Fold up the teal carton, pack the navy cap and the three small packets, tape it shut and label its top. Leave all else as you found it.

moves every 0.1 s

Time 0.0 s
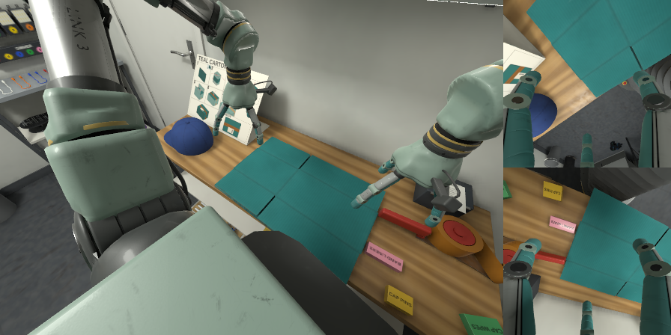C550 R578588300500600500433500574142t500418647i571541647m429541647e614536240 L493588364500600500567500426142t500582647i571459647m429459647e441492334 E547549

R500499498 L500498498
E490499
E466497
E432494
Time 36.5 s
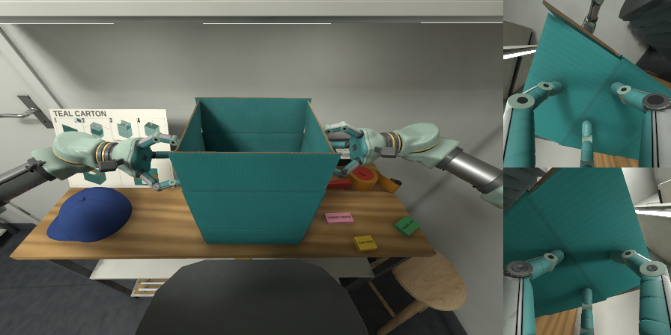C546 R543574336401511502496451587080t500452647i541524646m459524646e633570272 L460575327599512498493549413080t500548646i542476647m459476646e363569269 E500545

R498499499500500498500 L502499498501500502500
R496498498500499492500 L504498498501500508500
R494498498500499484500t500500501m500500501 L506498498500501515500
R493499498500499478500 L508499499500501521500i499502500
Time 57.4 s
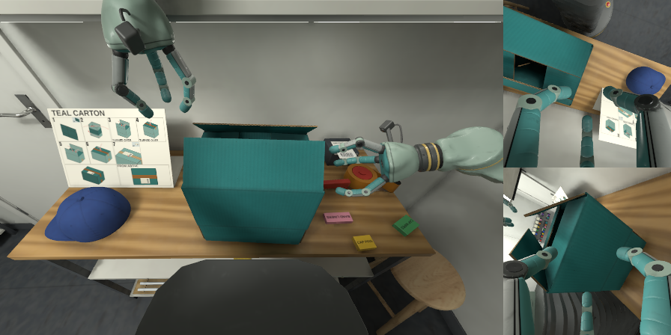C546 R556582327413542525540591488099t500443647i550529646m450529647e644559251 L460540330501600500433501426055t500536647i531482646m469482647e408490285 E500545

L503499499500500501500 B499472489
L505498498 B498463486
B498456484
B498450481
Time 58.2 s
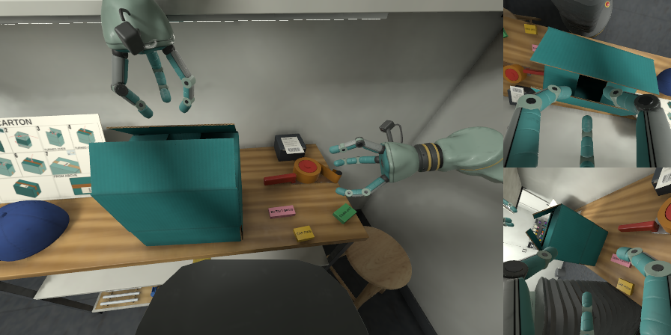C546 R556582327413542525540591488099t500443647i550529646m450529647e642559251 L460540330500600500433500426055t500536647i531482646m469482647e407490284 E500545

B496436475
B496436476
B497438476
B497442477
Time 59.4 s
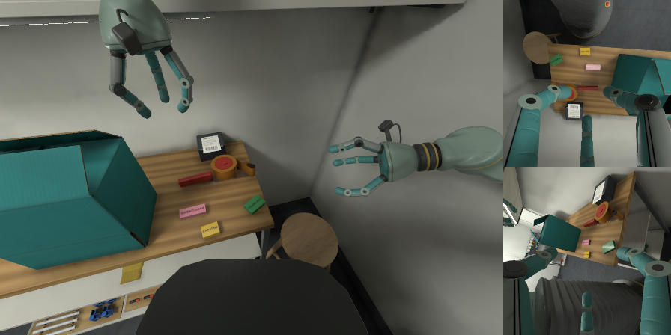C546 R555582328413542525540591488099t500443647i550529646m450529647e640559252 L459540330500600500433500426055t500536647i531482646m469482647e404490284 E500545

hold
hold
hold
hold
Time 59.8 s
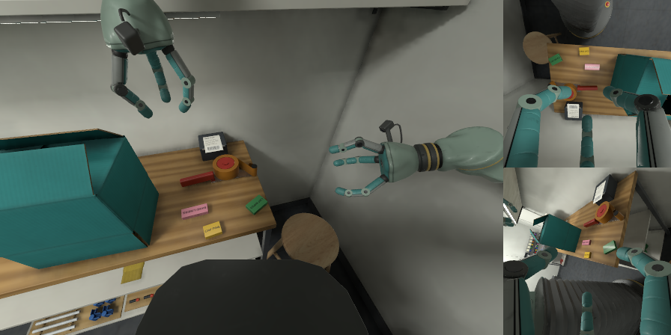C546 R556582327413542525540591488099t500443647i550529646m450529647e643559251 L460540330500600500433500426055t500536647i531482646m469482647e407490285 E500545

hold
hold
hold
hold
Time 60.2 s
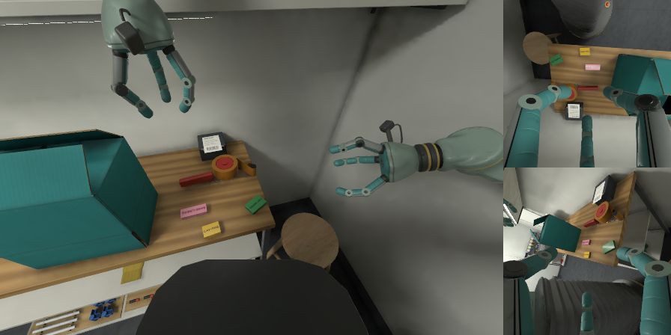C546 R556582327413542525540591488099t500443647i550529646m450529647e642559251 L460540330500600500433500426055t500536647i531482646m469482647e406490285 E500545

Le506494497
Le511487491
Le516480485
L500498498e519477482
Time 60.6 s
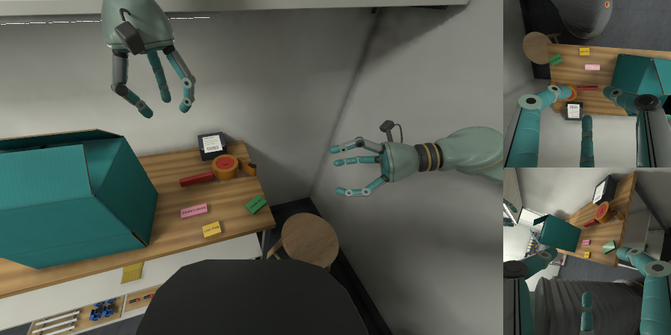C546 R556582327413542525540591488099t500443647i550529646m450529647e642559251 L460540330500600500433500426055t500536647i531482646m469482647e409487282 E500545

Le522476481
Le524477481
Le526478482
Le527479483
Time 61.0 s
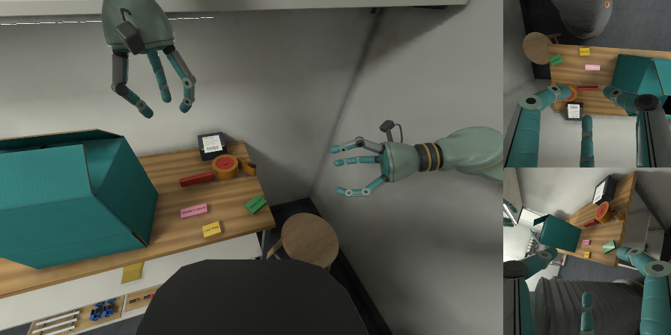C546 R556582327413542525540591488099t500443647i550529646m450529647e642559251 L460540330500600500433500426055t500536647i531482646m469482647e415479275 E500545

hold
hold
R499499499
hold
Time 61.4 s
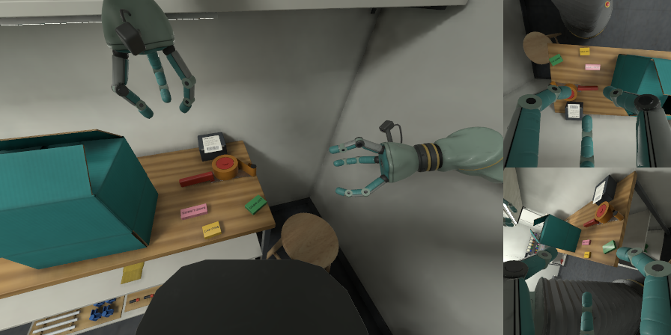C546 R556582328413542525540591488099t500443647i550529646m450529647e642559251 L460540330500600500433500426055t500536647i531482646m469482647e419476272 E500545

hold
hold
hold
L498506501
L497515504501501500500e492511513
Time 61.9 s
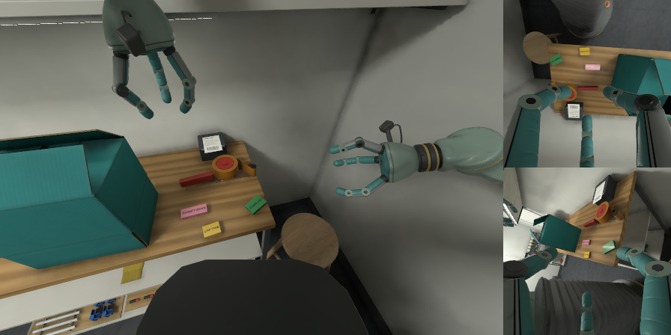C546 R556582328413542525540591488099t500443647i550529646m450529647e642559251 L460540330500600500433500426055t500536647i531482646m469482647e419476272 E500545

L496532510502502501500e481523526
L495546516503503501500e473534537
L494559520503504501500e471543544
L494566524503504501500e478544544
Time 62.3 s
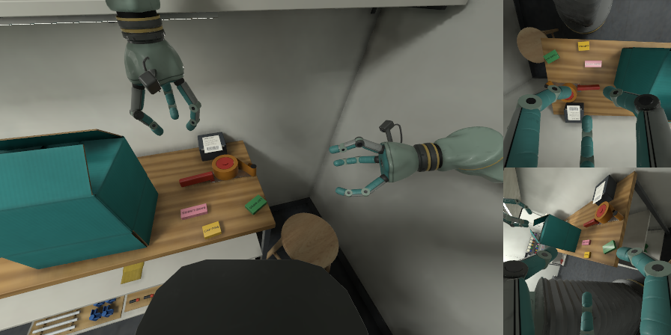C546 R556582328413542525540591488099t500443647i550529646m450529647e642559251 L459552335499600502431501428055t500536647i531482646m469482647e412484281 E500545

L495570525503505501500
L496571525502506501500
L497571526501507501500
L498571528500507500500e500548541
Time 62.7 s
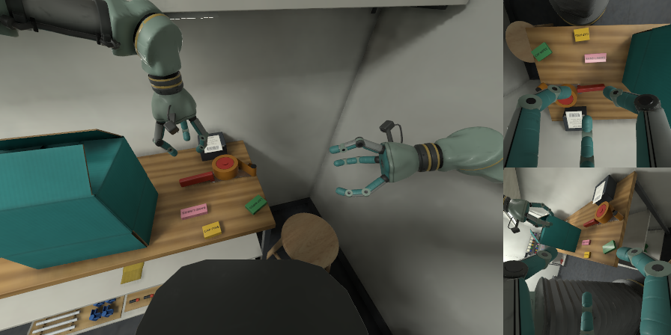C546 R556582327413542525540591488099t500443647i550529646m450529647e642559251 L458577344497600504426501433055t500536647i531482646m469482647e410496294 E500545

L498570531e503552541
L497569534500502499500e503558540
L496567537499497499500e506560538
L496565539499494499500
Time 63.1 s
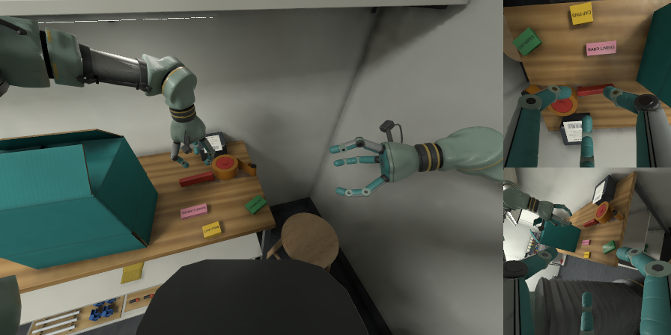C546 R556582327413542525540591488099t500443647i550529646m450529647e642559251 L458599355498600503425500434055t500536647i531482646m469482647e411513306 E500545

L495561540498491498500
L496557538498490498500
L496545531499491498500
L497532522
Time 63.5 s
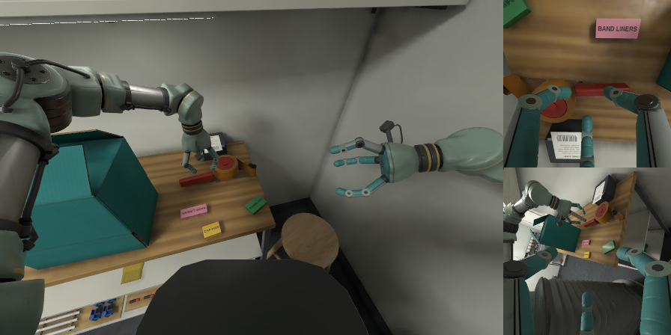C546 R556582327413542525540591488099t500443647i550529646m450529647e642559251 L457615366500600500431500427055t500536647i531482646m469482647e416529314 E500545

L498518512500496500500
L498508505500498500500
hold
hold
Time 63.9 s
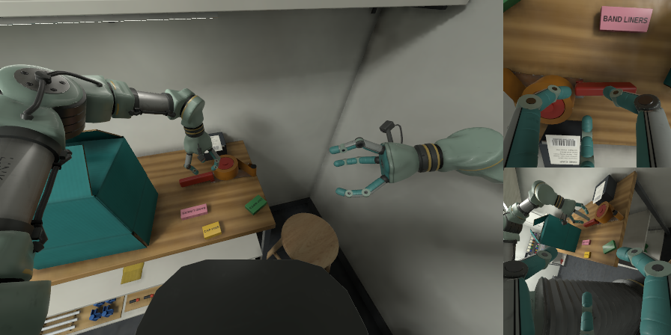C546 R556582327413542525540591488099t500443647i550529646m450529647e642559251 L456620369500600500434500425055t500536647i531482646m469482647e418534316 E500545

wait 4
L500498499
hold
hold
L500499499
hold
hold
L499508498
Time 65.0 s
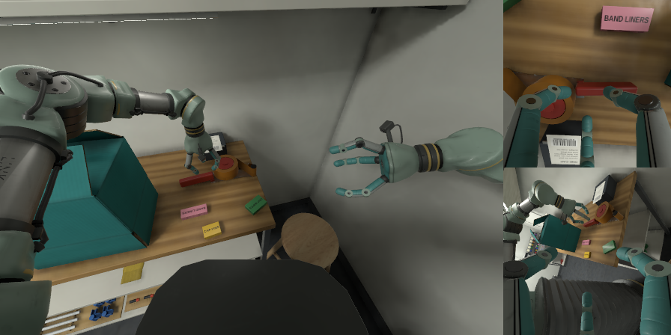C546 R556582327413542525540591488099t500443647i550529646m450529647e642559251 L457620369500600500434500425055t500536647i531482646m469482647e418534316 E500545

L499518498
L499529498
L499535498
L499536498
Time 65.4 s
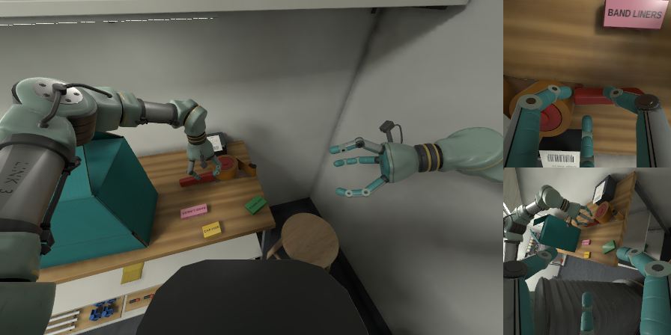C546 R556582327413542525540591488099t500443647i550529646m450529647e642559251 L457629369500600500434500425055t500536647i531482646m469482647e418539318 E500545

L499532498
L499524499
L499516498
L499508499
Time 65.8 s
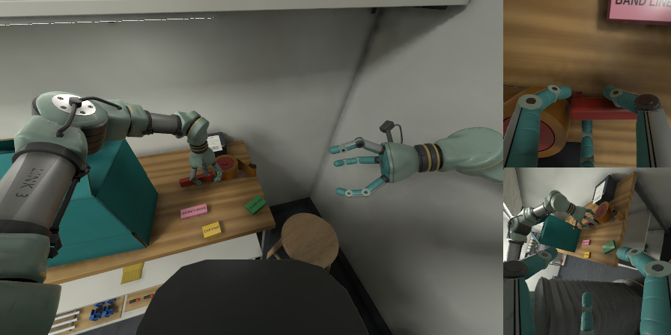C546 R556582327413542525540591488099t500443647i550529646m450529647e642559251 L457636369500600500434500425055t500536647i531482646m469482647e419545319 E500545

hold
hold
Lt500496500i497502500m504502500
Lt500488500i490506500m510506500
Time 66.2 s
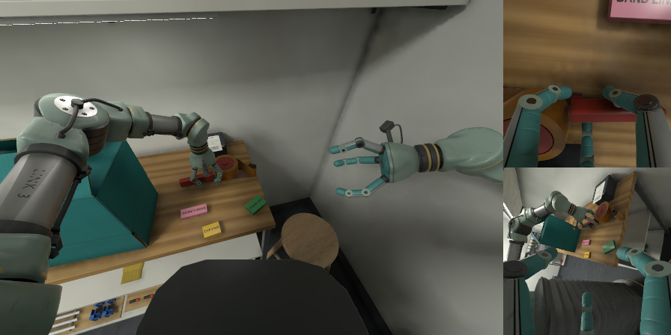C546 R556582327413542525540591488099t500443647i550529646m450529647e642559251 L457638369500600500434500425051t500533647i529483646m471483647e419545319 E500545

Lt500488500m510506500
Lt500488500i490506500m510506500
Lt500488500i490506500m511506500
L500499498t500497499i497502499m504503498
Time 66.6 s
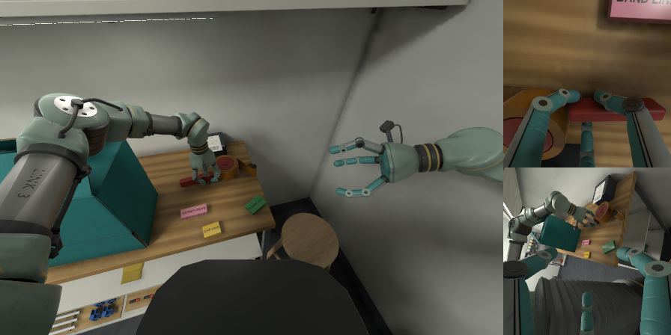C546 R556582327413542525540591488099t500443647i550529646m450529647e642559251 L457637369500600500434500425027t500520648i518491647m480487648e419545319 E500545

Lt500489493i486508491m517510490
Lt500480487i476513482m528517480
Lt500477486i474514481m531519477
L499498499t500476485i475510482m534521474
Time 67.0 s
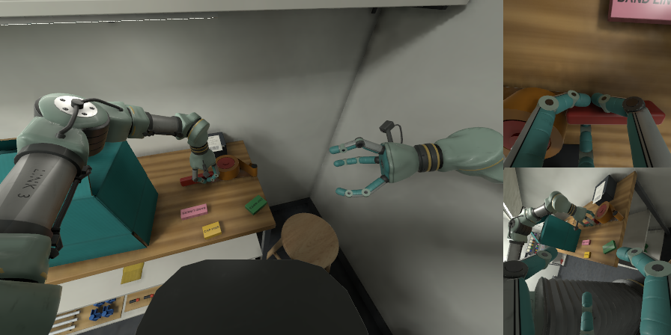C546 R556582327413542525540591488099t500443647i550529646m450529647e642559251 L457638369500600500434500425016t500515643i508504637m481485646e419545319 E500545

L499497499t500476484i477505484m537524469
L499490498t500476484m538527466
L498479498t500478485i479502486m536529466
L498461498i478501486
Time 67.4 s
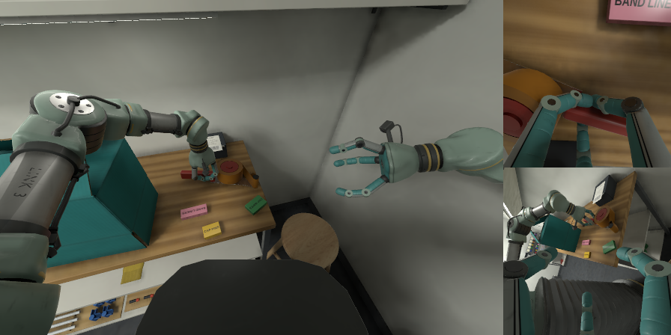C546 R556582327413542525540591488099t500443647i550529646m450529647e642559250 L457635369500600500434500425013t500512642i507506637m487482645e419544318 E500545

L498447498t500479486i477500486m531532467
L501436499i477499487m529534467
L505432500
L514433503i477498487
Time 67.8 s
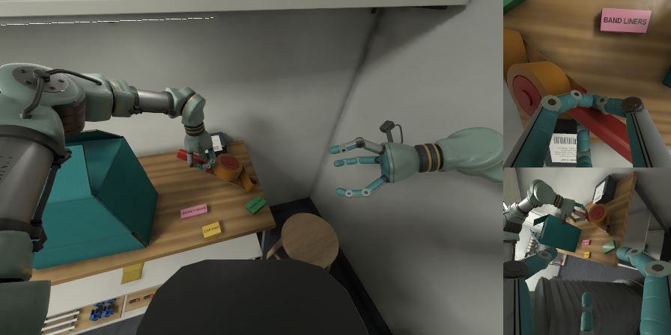C546 R556582327413542525540591488099t500443647i550529646m450529647e642559251 L457616369499600500434499425013t500512641i507506637m487483645e418533316 E500545

L521437505i477497487m530535466
L526441502
L525444497t500479486i478503484m530534467
L519451491
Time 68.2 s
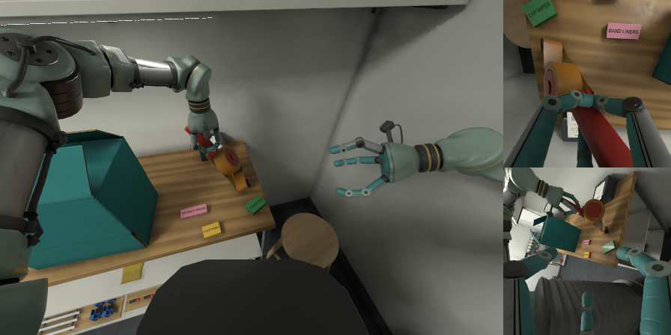C546 R556582327413542525540591488099t500443647i550529646m450529647e642559250 L464600370499600500434499425013t500512641i507506637m485484646e424523315 E500545

L511460487
L504474489501501499500
L501485493
hold
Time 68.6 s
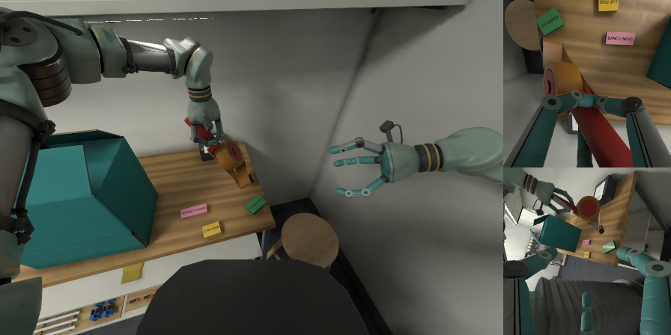C546 R556582327413542525540591488099t500443647i550529646m450529647e642559251 L467591367499600500433500426013t500512641i507506637m485484646e424517313 E500545

hold
hold
Lm530533465
L500497498501500498500
L504498501503501497500
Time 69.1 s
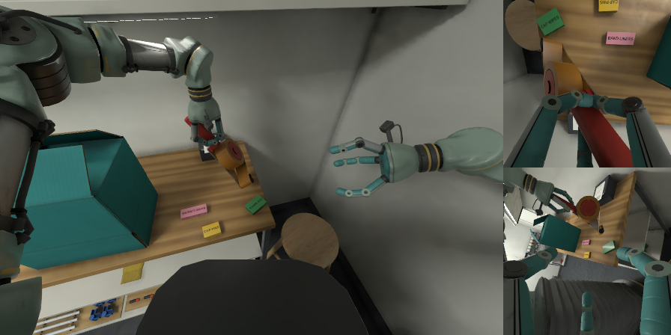C546 R556582327413542525540591488099t500443647i550529646m450529647e642559251 L467591367500600500433500426013t500512641i507506637m485484646e424517312 E500545

L512499504506504496500
L525502510512508493500
L538503515518513491500
L548500518522517490500
